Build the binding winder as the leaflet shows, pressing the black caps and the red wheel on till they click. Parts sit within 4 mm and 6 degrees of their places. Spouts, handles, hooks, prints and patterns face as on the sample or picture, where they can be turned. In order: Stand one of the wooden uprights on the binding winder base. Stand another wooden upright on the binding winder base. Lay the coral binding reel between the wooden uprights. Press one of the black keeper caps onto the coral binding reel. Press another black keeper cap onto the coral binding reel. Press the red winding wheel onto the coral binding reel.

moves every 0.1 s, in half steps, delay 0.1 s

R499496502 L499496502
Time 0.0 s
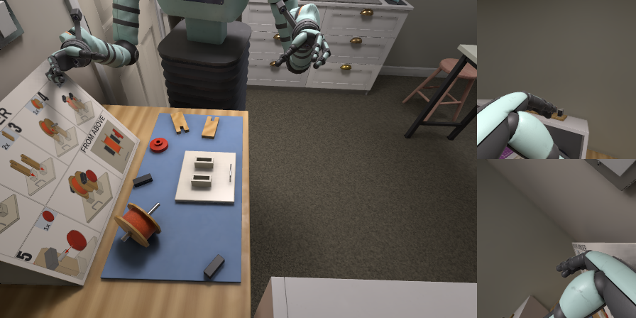C548 R419569375583486445445497417081t513490603i518589604m503590605e398614481 L533564378443534425439543567081t513510603i518411604m503411605e560613475

B499502499
B496508496
R503498503 B493516492
B490524487
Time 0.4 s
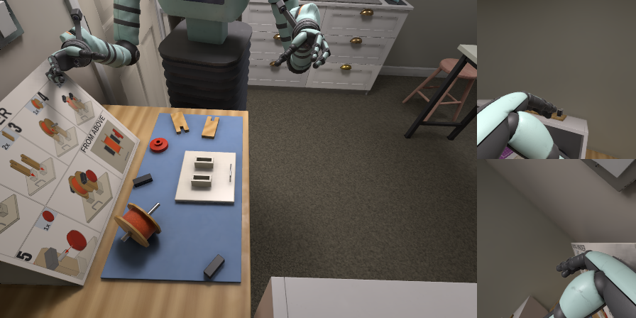C548 R420570376582486444443498418081t513490603i518589604m503590605e402614483 L533564378442535426440543567081t513510603i518411604m503411605e564613475

B486532483
B483539480
B480545477
R502496501 B478550475
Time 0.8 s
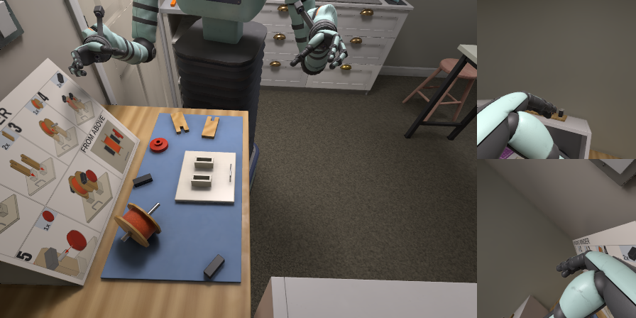C548 R430569382579486440439497420081t513490603i518589604m503590605e413614488 L543564378438535429443543570081t513510603i518411604m503411605e575613473

B477554472
B475558470
B474561469
B474563468
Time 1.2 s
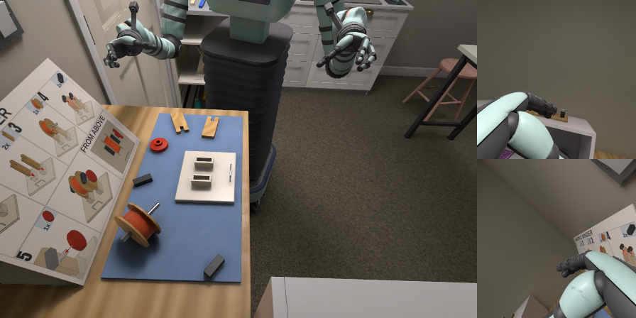C548 R448569392573486433432498427081t513490603i518589604m503590605e445614500 L560564376432535436451543576081t513510603i518411604m503411605e604613468

B474563467
B473562468
B474561469
B475558470
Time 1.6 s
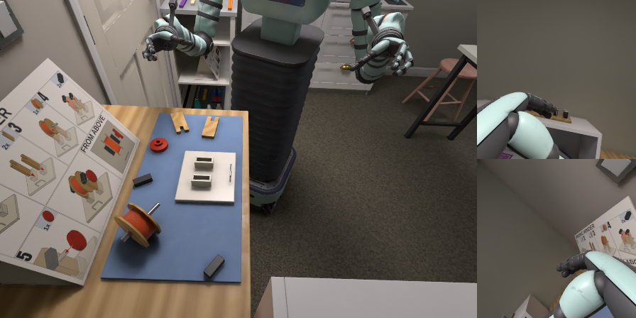C548 R465569399566487426426497433081t513490603i518589604m503590605e467614507 L575564374426534442457543580081t513510603i518411604m503411605e623613462

B477554472
B479550474
B481544477
B483538480
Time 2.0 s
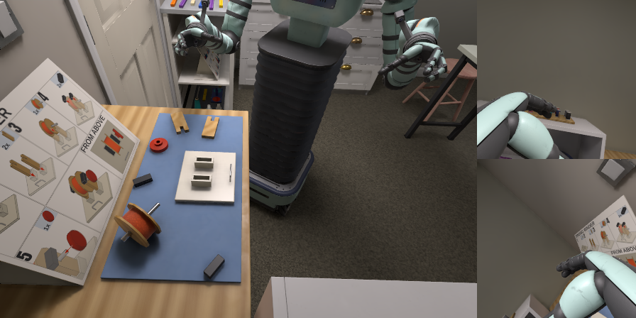C548 R483569405559487421420497440081t513490603i518589604m503590605e498614512 L591564369421534449465543583081t513510603i518411604m503411605e649613452

L495496504 B486531484
B489524488
B493516492
B497508496
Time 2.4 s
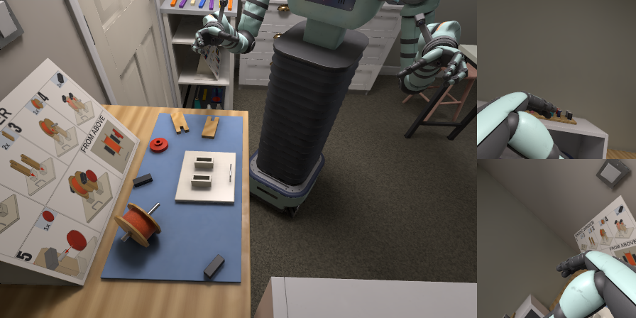C548 R491569407556487418417497444081t513490603i518589604m503590605e509614514 L597564367419534452468543585081t513510603i518411604m503411605e657613448

B501504497
B506506493
B511513486
B517521479
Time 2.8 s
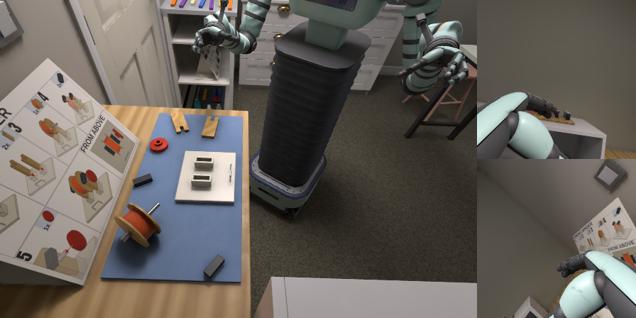C548 R489569407554486417416497446081t513490603i518589604m503590605e513614512 L594564365418535454471543585081t513510603i518411604m503411605e659613441

B522528473
B527534467
B532538462
B536542458
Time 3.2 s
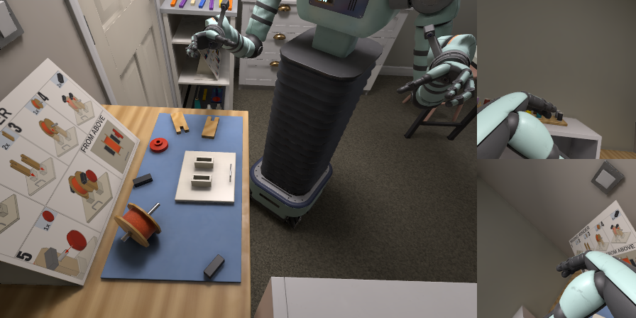C548 R487569399547486413412497453081t513490603i518589604m503590605e517614504 L588564349415534461477543587081t513510603i518411604m503411605e659613425

B539546454
B541549451
B543551449
B544552447
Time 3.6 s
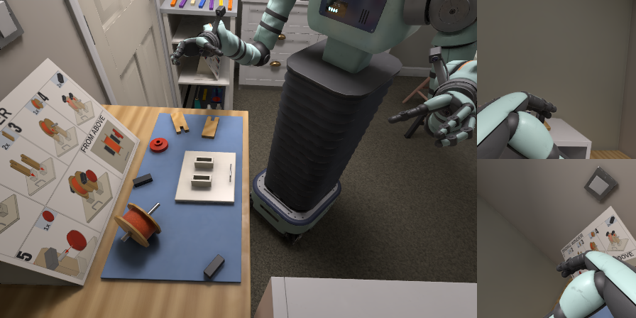C548 R478569389534486407406497466081t513490603i518589604m503590605e524614489 L571564324410535474490543590081t513510603i518411604m503411605e653613390

B544552447
B544551449
B542550450
B540547452
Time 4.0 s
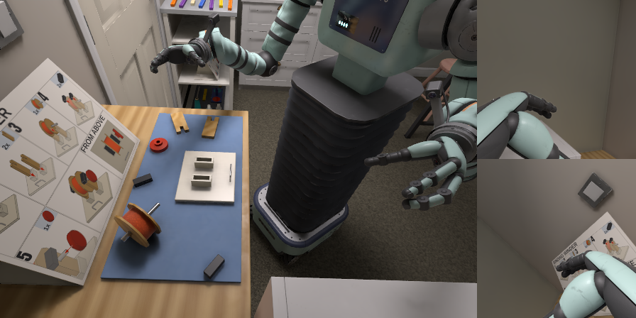C548 R467569377517487402401497484081t513490603i518589604m503590605e530614466 L547565296407535491507543590081t513510603i518411604m503411605e636613343

B537544456
B533540461
B528535466
B524529471
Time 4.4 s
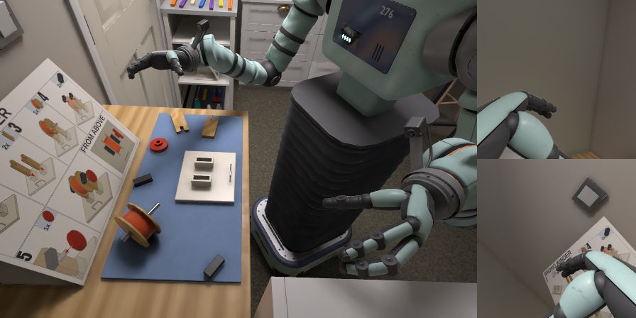C548 R458569370506487401400498495081t513490603i518589604m503590605e531614454 L529565281406535501517543589081t513510603i518411604m503411605e625613321

B519523477
B514517483
B508510490
hold
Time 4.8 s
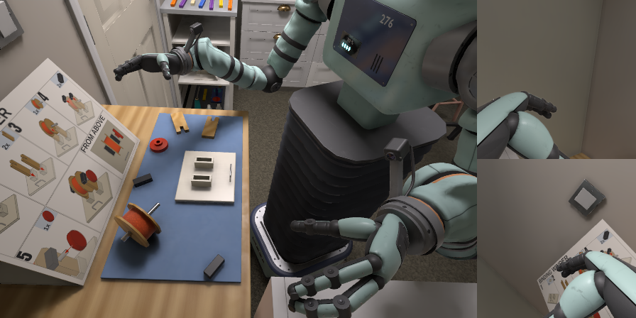C548 R453569368499487401400498501081t513490603i518589604m503590605e531614445 L517565274406535507523543588081t513510603i518411604m503411605e615613306

hold
hold
hold
hold
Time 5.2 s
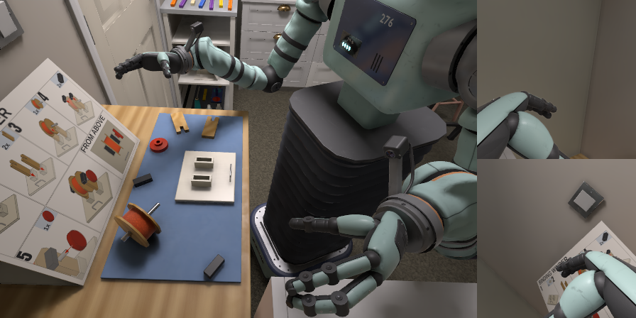C548 R454569369499486401400497501081t513490603i518589604m503590605e531614444 L518564275406534507523543587081t513510603i518411604m503411605e614613304

hold
hold
hold
hold
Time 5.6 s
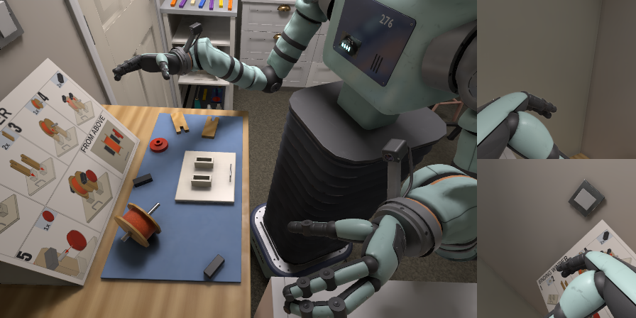C548 R453569368499486401400497501081t513490603i518589604m503590605e531614444 L517564274406535507523543588081t513510603i518411604m503411605e614613304

hold
hold
Ri499500500m500492500
Ri497500500m500471494
Ri496500500m501453476
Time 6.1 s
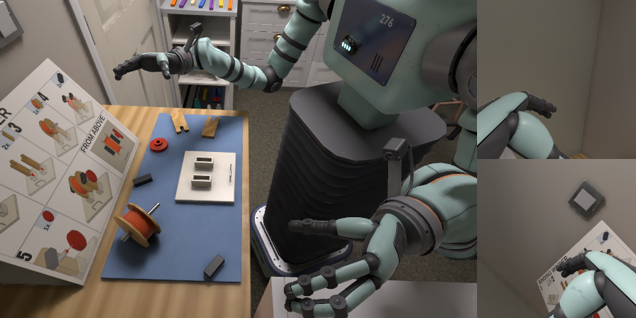C548 R453569368499486401400497501081t513490603i517589604m503585605e531614444 L517564274406535507523543588081t513510603i518411604m503411605e614613304

Ri496500500m502457464
Rm502475466
hold
hold
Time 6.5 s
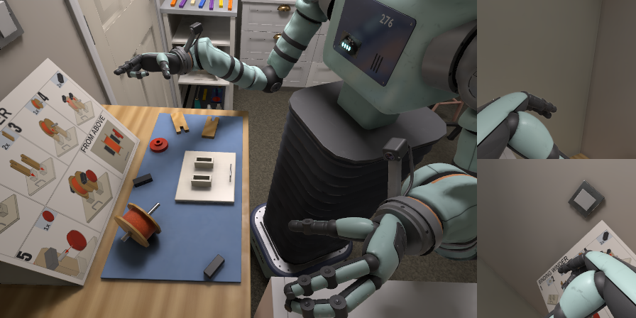C548 R453569368499486401400497501061t513490603i513588604m505537569e531614444 L517564275406535507523543587081t513510603i518411604m503411605e614613304

Rm500500495
R503496503502500501500t500503501i500496501 L499496504
R502496506509500502500t500509501i500490501 L492496515
R503496512518498503500t500511501i500488501e476490532 L481498528
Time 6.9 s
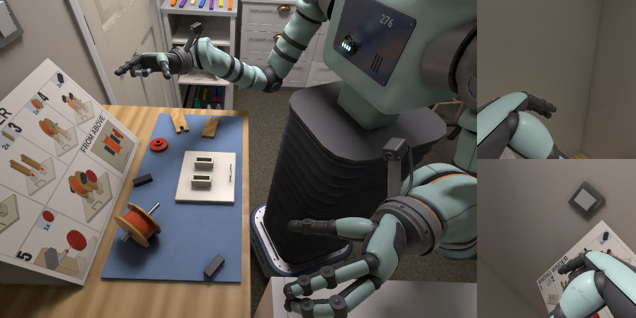C548 R453569368499487401400497501059t513490603i513587605m505537563e531614444 L517564275406535507523543588081t513510603i518411604m503411605e614613304

R506496519533496505500t500512500i500491499e460480555 L464506548
R506498527546496508500t500502500i500502499e452472557 L451520562
R506500529555496509500t500512500i500492500m500500498 L447540569e468520563
R508504529559494510500t500504500i500497500m500499500 L449556569e494512545
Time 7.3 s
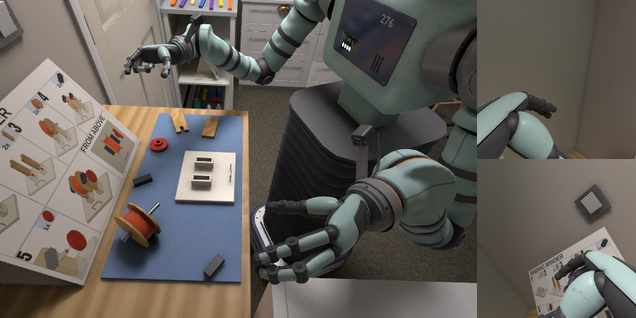C548 R454570371501511401400493498041t513502604i513575605m505537562e524611453 L509567284406534507522543588081t513510603i518411604m503411605e605617312

R510506528562494511500t500509500i500490500m500499500 L455570561e516504520
R510510526562494511500t500498500i500501500m500500501 L460580551e521502515
R511516524561494510500t500499500 L467580543e516502512
R509522523561494510500 L474570534e512502511
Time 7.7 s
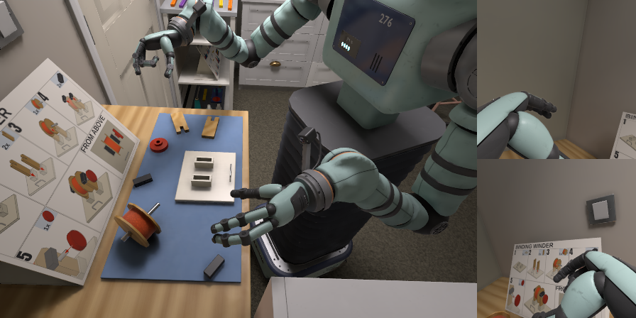C548 R456574378502554416401487490031t513508605i513569606m505536562e512600464 L498582297406534507522543588081t513510603i518411604m503411605e606619320

R509526523561494510500 L484550523e507500502
R509530524561494510500 L491528513e504498493
R510536522562496511500 L497510505e502498491
R510542522562496511500
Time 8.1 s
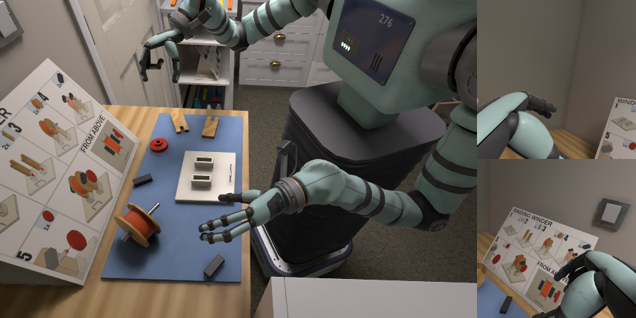C548 R457582384499586449403487479035t513507605i513572606m505537562e503589469 L494594303406534507522543587081t513510603i518411604m503411605e608619321

R510546522561494510500
R510552520560494508500
R510558520561496510500
R510562522561494510500
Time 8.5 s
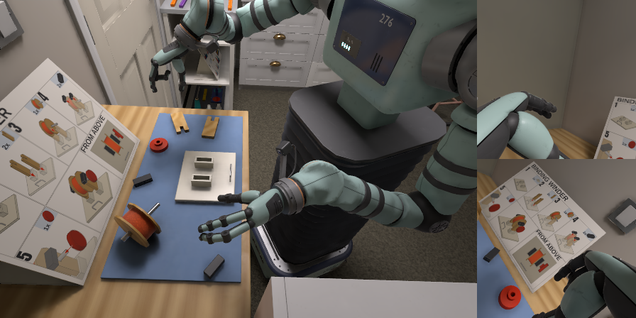C548 R459593391492599493405490470035t513507605i513572606m505537562e497583467 L494595303406534507523543587081t513510603i518411604m503411605e608619321

R510562520557494511500
R511560518553496510500
R510546514541498507500
R507530509526498503500 L502498501
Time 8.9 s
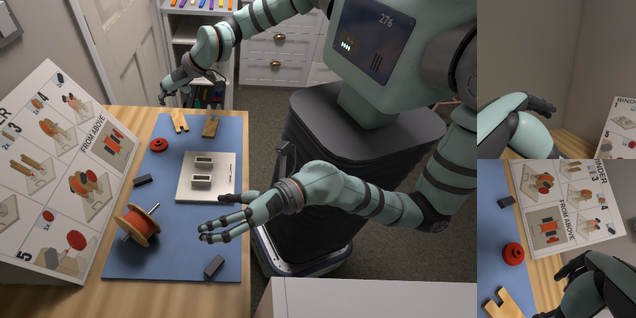C548 R460607397483592535407497464035t513507605i513572606m505537562e497585462 L493595303406534507523543587081t513510603i518411604m503411605e608619321

R504514505513498501500
hold
hold
hold
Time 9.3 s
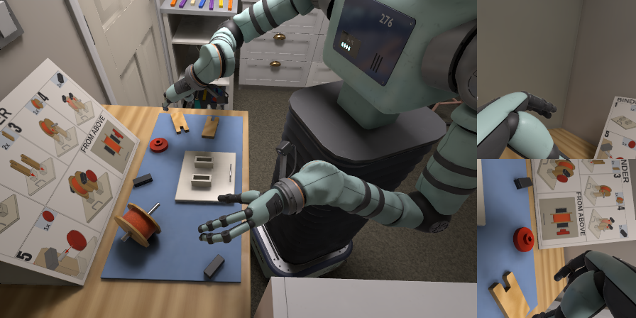C548 R460612398482586547407500463035t513507605i513572606m505537562e497586460 L494595303406534507523543587081t513510603i518411604m503411605e608619321

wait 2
R504496499 L504494499
hold
R502496501
R502496501
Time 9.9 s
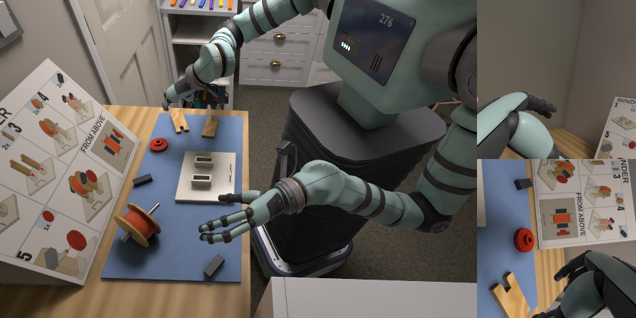C548 R461612398482587546407500463035t513507605i513572606m505537562e497586459 L494594303406534507523543587081t513510603i518411604m503411605e608618321

hold
R502500499501500502500
R502508499505500503500
R502520499512500505500
R502538499519500509500
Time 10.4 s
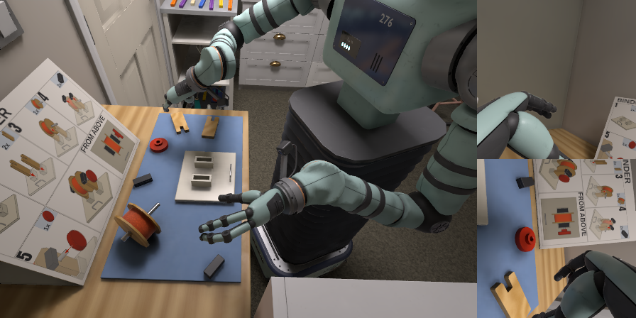C548 R461613398480585549407500463035t513507605i513572606m505537562e497587459 L494594303406534507523543587081t513510603i518411604m503411605e608618321

R502552499524500510500
R502550499519500507500
R502540501512500505500
R504526501
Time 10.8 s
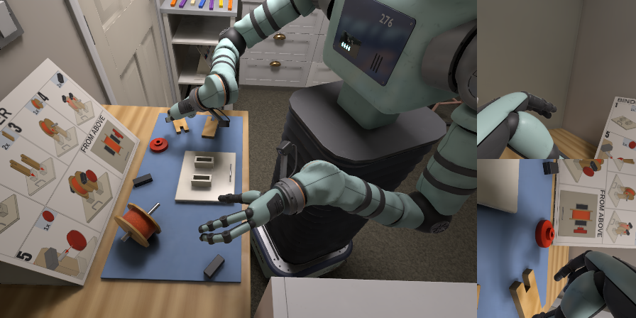C548 R461624398476576561407500463035t513507605i513572606m505537562e499590455 L494594303406534507523543588081t513510603i518411604m503411605e608619321

R502512501
R502502501500498500500
hold
R502496499500500500500
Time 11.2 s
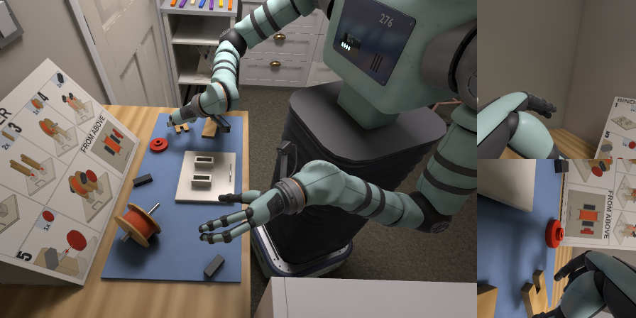C548 R461627398475574562407500462035t513507605i513572606m505537562e499590454 L494594303406534507523543587081t513510603i518411604m503411605e608618321

R500496500
hold
R502498501
R501502502
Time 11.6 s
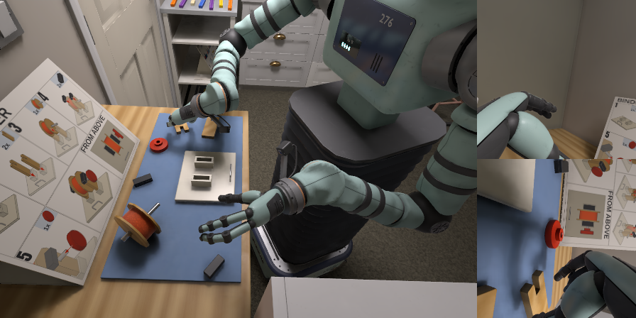C548 R461627398475574562407500462035t513507605i513572606m505537562e499590454 L494594303406534507523543587081t513510603i518411604m503411605e608618321

R499508502e494492500
R499514502e494494500
R501518502t500503500i500497500e498498499
R501518502t500504500i500496500
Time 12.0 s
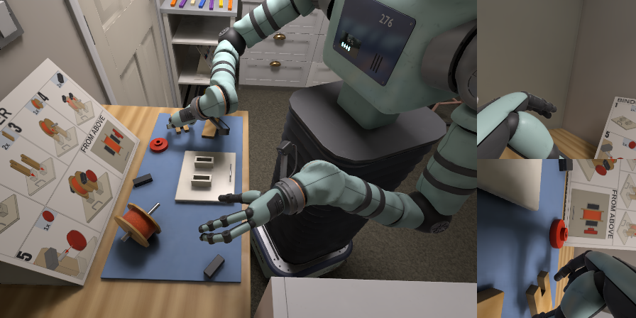C548 R460630399475574562407500462035t513507605i513572606m505537562e498589454 L494594303406534507523543587081t513510603i518411604m503411605e608619321

R501512502t500504500 L502496501
Rt500504500i500496500
Rt500504500i500495500
hold
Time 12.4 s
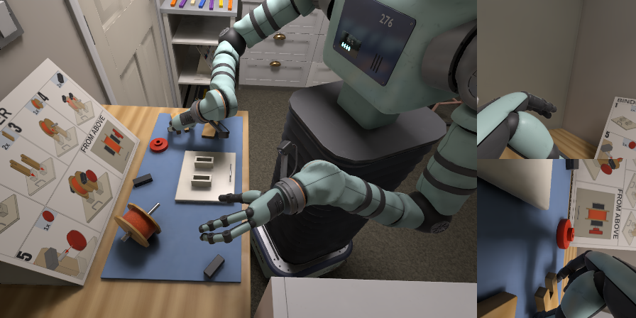C548 R460632399475574562407500462028t512511605i512567606m505537562e499590454 L494594303406534507523543587081t513510603i518411604m503411605e608619321

Rt500504500i500495500
Rt500504500i500495500
Rt501504500i501494500
Rt501504500i501494500
Rt501505500i501493500
Rt501500500i501497500
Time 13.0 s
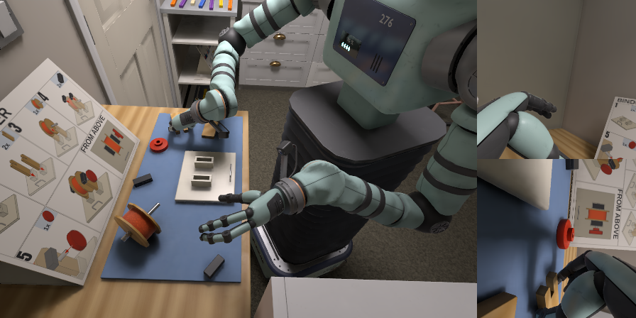C548 R460632399475574562407500462023t512515605i512564606m505537562e498589454 L494594303406534507523543587081t513510603i518411604m503411605e608619321

Rt501506499i501491498m500500499
R502496499t502513497i502485496m500500497
R504488499t502517496i502481495
R505476495496502499500t501514497i501487497m500500497
R510460485485504498500t500509499i500493499m500500497
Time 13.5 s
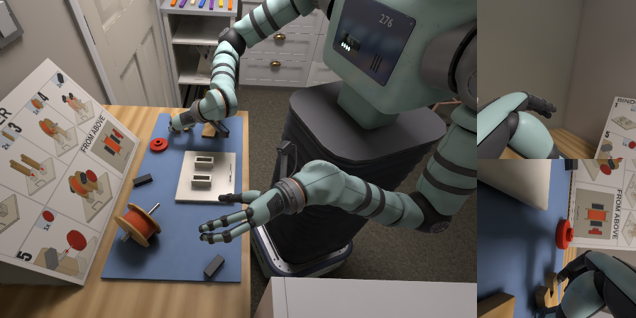C548 R460631398475574562407500462021t513515604i513561605m505537560e499590454 L494594303406534507523543587081t513510603i518411604m503411605e608619321

R515446471472504496500t500508499i501494499
R520442455457506494500m500500497e498500494
R527444442448510492500t500509499i501492499e501502489
R530448437443510491500t500511498i501490498m500500498
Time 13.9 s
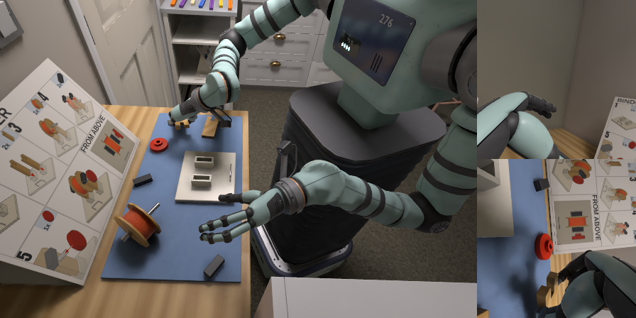C548 R463622391480587545406496466022t512515604i513562605m505537557e499590454 L494594303406534507523543587081t513510603i518411604m503411605e608619321

R530450437441510490500t501512498i502488498m500500498
R530454437439510490500t501514497i502486497m500500498
R530460437440510492500t501515497i502484497
R530464437440510492500t501517496i501484496m500501498e510514493
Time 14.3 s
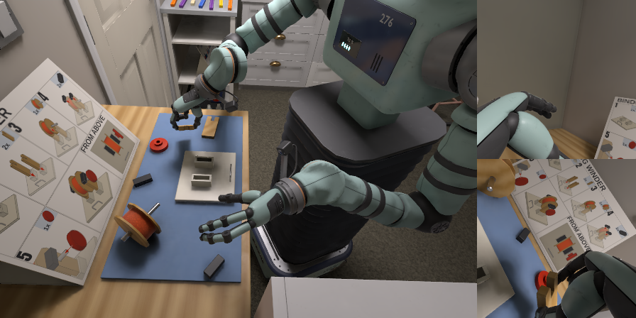C548 R470611376489599504403491477021t512516604i513562605m505537554e501593451 L494594303406534507523543587081t513510603i518411604m503411605e608618321

R530466437441510490500e512516492
R530470437441510490500e520522490
R530474439440512492500e526526490
R531480441441510492500
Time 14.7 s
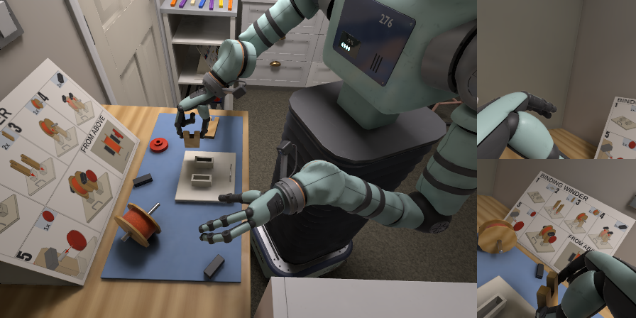C548 R476604360495592460401490490021t512516604i512562605m505538553e505597448 L494594303406534507523543587081t513510603i518411604m503411605e608619321

R526490447448508492500
R520502461461506495500
R516512475476504496500
R507514488487502499500t501513498i502487498
